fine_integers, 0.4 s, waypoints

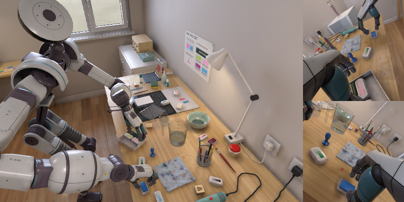R 516 -525 50, 0 -1 -100, 96 28 0, 39, tips 22 30 153, 33 89 155, 9 89 154. L 496 -199 76, 0 1 -100, -67 74 1, 73, tips 22 -11 153, 34 -104 155, 9 -104 154. Base. Camera 527 -1075 935, 8 82 -57, 99 -13 -5
51595,-52532,4952,18826,25092,-94,3871,2160,2971,15279,3332,8852,15451,912,8910,15394,49611,-19888,7563,-11342,29292,112,7272,2170,-1112,15310,3409,-10440,15468,911,-10407,15448,0,0,0

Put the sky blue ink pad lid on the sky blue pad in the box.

58322,-59511,6128,18948,25009,-88,4084,2163,2712,15275,3342,8906,15450,912,8813,15440,51827,-11394,12946,-13332,28440,131,7256,2170,-1127,15312,3405,-10478,15469,905,-10488,15450,-11,8,3
